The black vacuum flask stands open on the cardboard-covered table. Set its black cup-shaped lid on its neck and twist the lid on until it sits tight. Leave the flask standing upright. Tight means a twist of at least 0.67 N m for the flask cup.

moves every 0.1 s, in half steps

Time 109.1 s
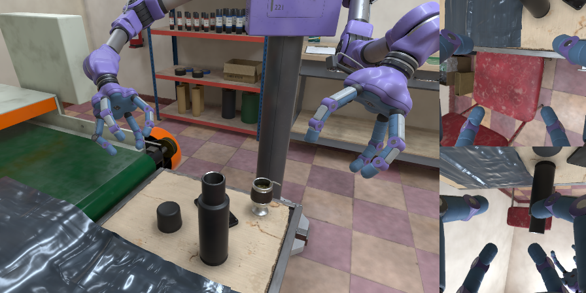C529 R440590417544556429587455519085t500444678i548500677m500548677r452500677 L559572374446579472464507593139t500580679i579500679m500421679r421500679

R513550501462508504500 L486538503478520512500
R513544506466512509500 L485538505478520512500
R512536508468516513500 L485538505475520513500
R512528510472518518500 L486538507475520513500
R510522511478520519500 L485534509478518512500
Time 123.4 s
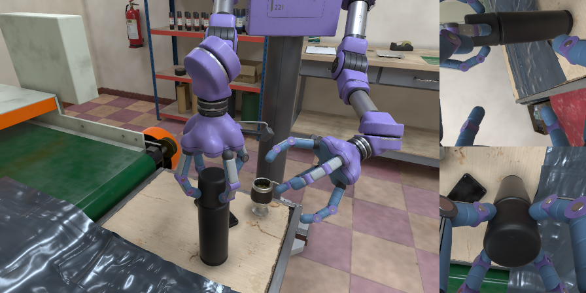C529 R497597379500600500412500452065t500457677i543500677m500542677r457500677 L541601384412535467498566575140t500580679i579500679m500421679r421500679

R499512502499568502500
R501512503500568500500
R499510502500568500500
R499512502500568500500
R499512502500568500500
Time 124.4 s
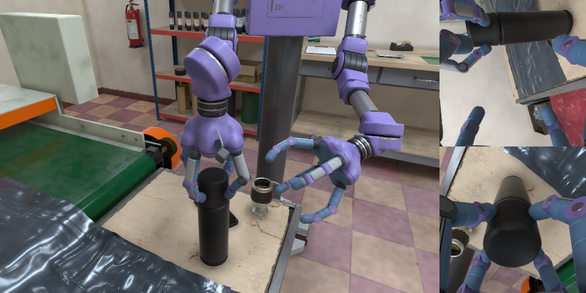C529 R497597379500600500419500558065t500457677i542500677m500542677r457499677 L541601384412535467498566575140t500580679i579500679m500421679r421500679

R501510503500504500500
hold
hold
R499504502 L498500499
R499496502 L497502498
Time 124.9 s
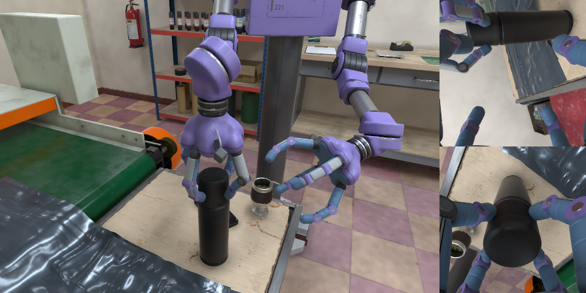C529 R497597379500600500420500559065t500457677i542500677m500542677r457499677 L541601383412535467498566575140t500580679i579500679m500421679r421500679

R500480500 L492502497
R503462499 L491504496
R512454496500494500500 L486504496
R521458497500486500500 L483504494
R531464496500474500500 L481506492
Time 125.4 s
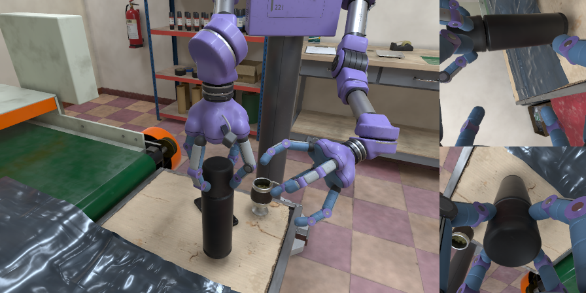C529 R500589379500600500415500553065t500457677i542500677m500542677r457499677 L537602382412534467498567575140t500580679i579500679m500421679r421500679

R535470494500466500500 L480506494
R539474492500462500500 L479506496
R540476490500460500500 L478506498
R541476488500460500500 L477506499
R544476488500462500500 L475504498
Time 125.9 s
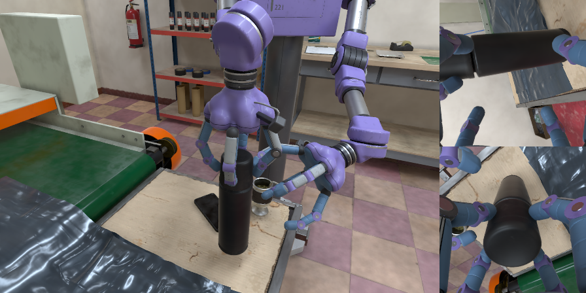C529 R510583377500600500402500520065t500457677i542500677m500542677r457499677 L531604381412535467498566575140t500580679i579500679m500421679r421500679

R539476492500462500500 L474504495
R538476496500462500500 L478504490
R533478500500462500500 L482506488
R529482502501462498500i460496478m498461480r541503478 L483504486500500500500
R525484502501462498500 L483504486
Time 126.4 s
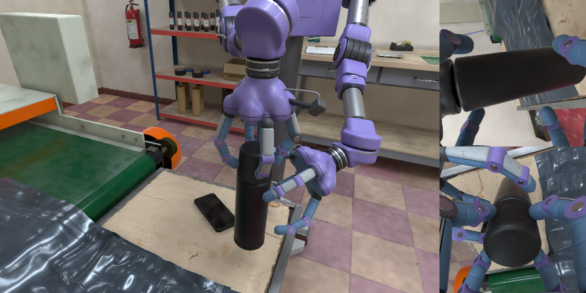C529 R520578376500600500401500484065t500457677i543500677m500542677r457499677 L526605379412534467498566575140t500580679i579500679m500421679r421500679

R518486502500462500500 L486502489t500494500i495500500m500505500r505500500
R513488501500460500500 L490502493i491500500m500509500r509500500
R509492501500460500500 L493502496t500495500i496500500m500504500r504500500
R504496500500462500500 Lt500495500i495500500m500505500r505500500
R500496500500464500500
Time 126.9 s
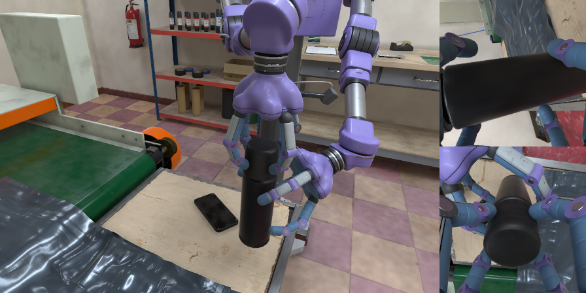C529 R522576377500600500414500449065t500457677i543500677m501542677r457500677 L524605377412534467498566575125t500572679i572500679m500428679r428500679

R500496500500472500500 Lt500501500i499500500m500501500r501500500
R500496500500480500500 Lt500494500i490500499m500510499r510500499
R500498500 Lt500499500i499500500m500501500r501500500
Lt500493500i491500499m500509499r509500499
R500498500500500500500 Lt500501500i503500500m500497500r497500500
Lt500495500i495500500m500505500r505500500
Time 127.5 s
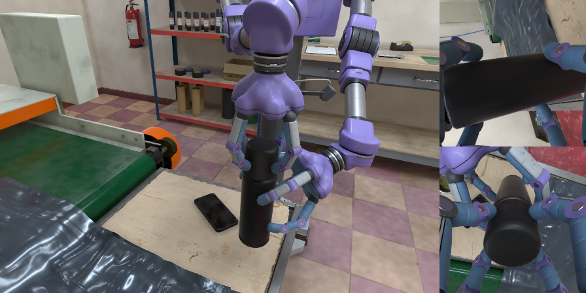C529 R522576376500600500421500439065t500457677i543500677m501542677r457500677 L524606377412534467498566575112t500567679i565500679m500435679r435500679

Lt500495500i495500500m500505500r505500500
Li495500500m500505500r505500500
Lt500495500i495500500m500505500r505500500
Lt500495500i495500500m500505500r505500500
Lt500499500i499500500m500505500r505500500
Lt500494499i492500499m500508499r508500499
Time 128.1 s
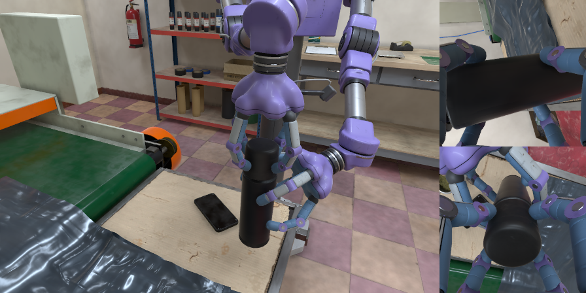C529 R522576376500600500421500439065t500457677i543500677m501542677r457500677 L524606377412534467498566575101t500561679i560500679m500441679r441500679

Lt500481495i473500493m500526493r526500493
Lt500469490i457499484m501542484r542501484
Rm496461480r540501479 Lt500466488i454498481m502545481r545502481
Lt500468489i458495482m505543481r542506482
Li460493483r541510483
Li461492483m507542481r541512482
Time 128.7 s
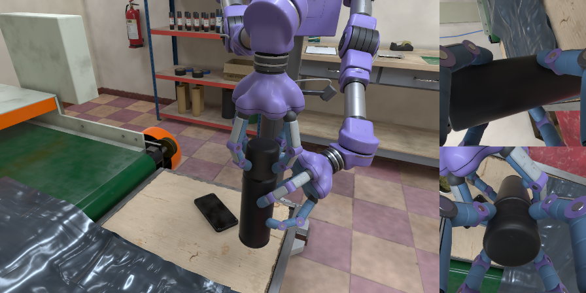C529 R522576376500600500421500439065t500457677i543500677m500541677r457499677 L524606377412535468499566575090t500556678i553504678m496446678r447494678

Lt500470489i461491483
Li461490483m508542482r541513482
Lm509542482r541514482
R498496499500506500500 Li461489483r541515482
R498496499500514500500 Li460488483r541516482
R498498499503524499500 Li460487483m510542482r541517482
R499498502503532499500 Lr541518482
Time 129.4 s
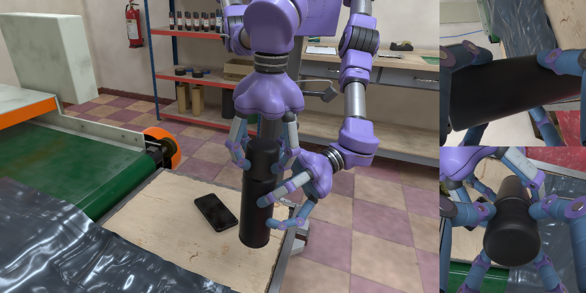C529 R522576376500600500415500447065t500457677i543500677m500541677r457499677 L524606377412536468499566575090t500556678i553504678m496446678r447494678

R499498502500536500500
R499496502500538500500 Li460485482m511542481r541520481
R498496499500532500500
R498498499500524500500 Li460484482m512541481r540522481
R499498502500522500500
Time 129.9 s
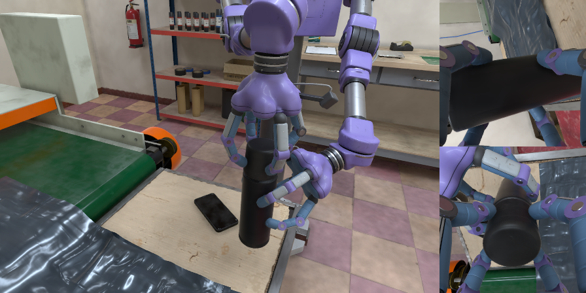C529 R522576376500600500404500474065t500457677i543499677m500541677r457499677 L524606377412535468499566575090t500556678i553504678m496446678r447494678

R499496502500522500500 Li460483482m513541481r540523481
R498496499500522500500
R498498499503522499500 Li460481481m514541481r540525481
R498498499503522499500
R498496499500524500500 Li460481481m515541481r540526480
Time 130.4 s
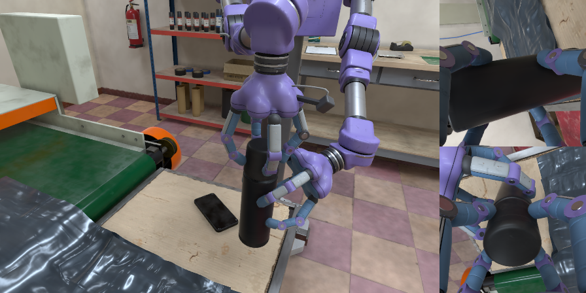C529 R522576376500600501400500492065t500456678i543497677m503541677r458501677 L524606377412536468500566575090t500556678i552503677m495446678r446495678

R497496501500524500500t500529486i458500478m492463481
R497498501500524500500m490463481r538498480 Li460481482m517542481r541527480
R497498498498522499500i457503478m488463481r537496480
R497500498498518499500 Lt499471490i460480481m518543479
R497500498500516500500i456505477m485463481r536494481
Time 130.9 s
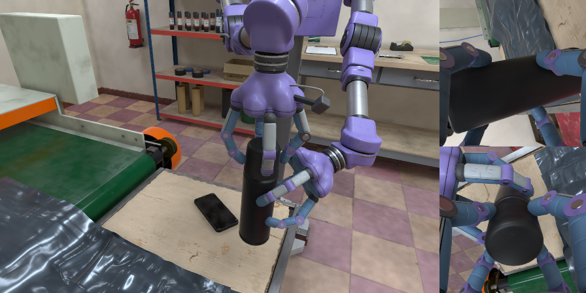C529 R522576377500600500400500505065t500457678i545495678m507541676r461503676 L524605378411536471502565576091t500555677i552501677m494445679r446495678

R500498500500498500500i456506476m484463481r535493481 L500500500500500500500m520544478
hold
hold
Lt499472491i461480482m522544478
hold
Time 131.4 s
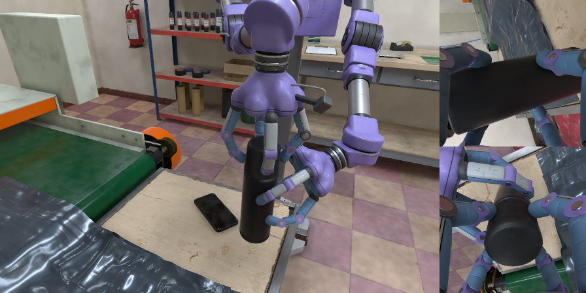C529 R523575377500600501400500501065t500457678i544497678m504541677r459501676 L524605379411538474505565576091t500555677i551501677m494445679r445495678

Rt501529486i457505476m486462480r537494481 L500500500500500500500t499472491i461479482m523545478
hold
Lt499472490m525545477
hold
hold
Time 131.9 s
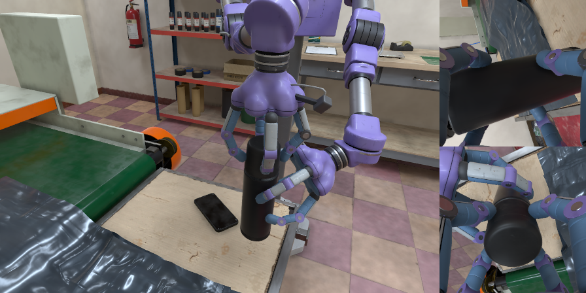C529 R523575377501600502400501501065t500457677i543499678m502541677r458500676 L524605380411539477508563577091t500555677i551500677m493444679r445495678

Lt499472491i461478482m526545477
Rt501529485i458505476r539494480 Lt499484496i475491492m514529490r527515491
Lt500499500i497499500m502503500r502502500
Lt500502500i502500500m500498500r498500500
Lt500504500i504499500m501496499r497501499
Rt501528486i461500477m495462480r541498479 Lt500510500i513497500m502490499r491504499
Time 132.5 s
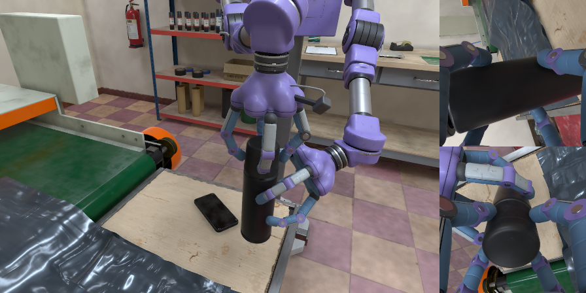C529 R522576377501600502400501503065t500457677i539505676m493542677r454495678 L524604380411538475507564576096t500557677i554503677m493441679r441493679

Rt501528486i464496480m502462480r543502478 Lt500515501i521497501m505482499r484505499
Rt501528487i466494482m505462481r545504478 Li520498501m506485499r483506499
R502496501497502501500t501528487i466493482m505462481r546505477 Lt500507501i510500501m504493500r490504500
R500496500 Li502500501m502500500r499502501
Ri465493481m504462481r546504476
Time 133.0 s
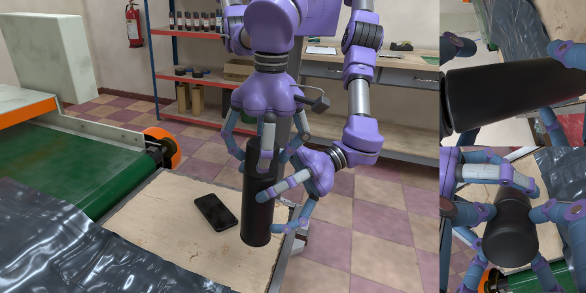C529 R522576377500600500400500505065t500457677i539504676m494542677r454496678 L524605379411538474505565576127t500572678i574500679m499426679r424500678

R498498499 L503500499t500511500i509500500m501491500r492500500
R494500501i464493480m502462480r544504476 L508500498499496502500t500512500i511500500m501489500r490500500
R486506503 L524498504498494503500r491500500
R476512504 L541494517
R466518504 L554490520499498502500
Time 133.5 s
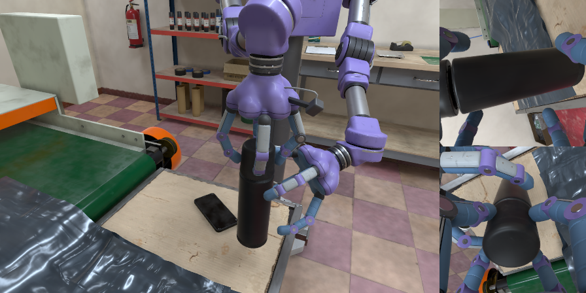C529 R520577377500600500400500505065t500457677i541502677m497542677r456497678 L529604380412537471502565576148t500584678i584500679m500416679r416500679

R453522506i462494479m500462480r543504477 L556488524
R443526506 L556488524
R438530507 L556486524
R438534507 L552488522
R441532507 L543488518
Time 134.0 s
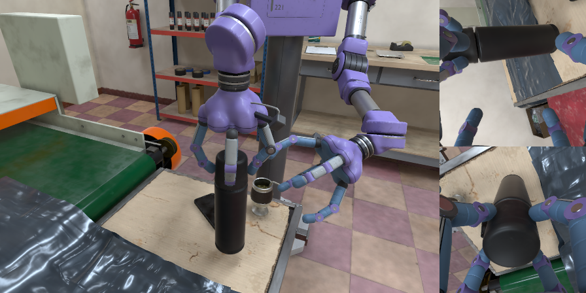C529 R505585379500600500400500505065t500457677i541501677m498542677r456498678 L544601386412537470502565576149t500584678i584500679m500416679r416500679

R450532508i462493479m501462480r543505477 L533492515
R463534505 L522494510
R480534501497500501500 L511496505
R490532501
R499524502
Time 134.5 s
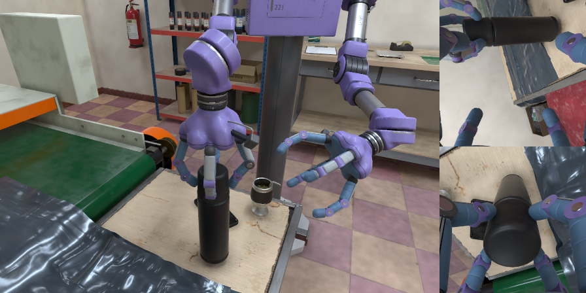C529 R496595380500600499400500505065t500457677i542500677m500542677r457499677 L549599389411536471502565576149t500584678i584500679m500416679r416500679

R501514498
R503506499
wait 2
R500502500
hold
R500498500
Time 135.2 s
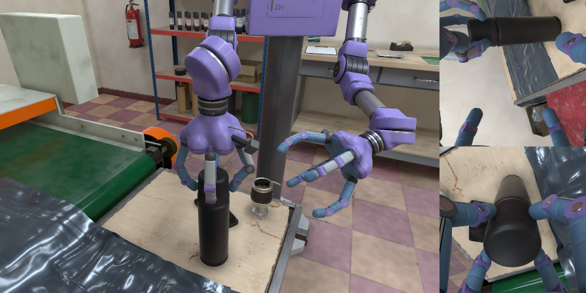C529 R497597380500600499400500505065t500457677i542500677m501542677r457500677 L549599389411536471502565576149t500584678i584500679m500416679r416500679

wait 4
Ri460495478m497462480r541503478
hold
hold
R500500500t500523490i467497484m497468485r534502484
Rt500509497i486498496m499487496r514501496
Rt500499500i501500500m500501500r499500500
Rt500497500i502500500m500503500r497500500
Rt500496500i504500500m500504500r496500500
Rt500494500i506500500m499507500r494501500
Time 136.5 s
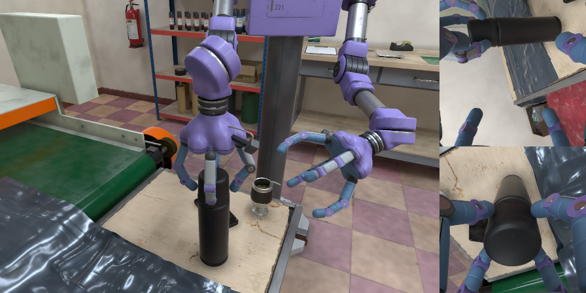C529 R497597380500600499400500505073t500453678i547500678m501546678r453499678 L549599389411536471502565576149t500584678i584500679m500416679r416500679

Rt500495501i507500501m499507501r494501501
Ri506500501
Rt500494501i507500501m500507501r493500501
R500496500t500483500i517500500m500518500r483500500
R500492500t500478500i521500500m500522500r478500500
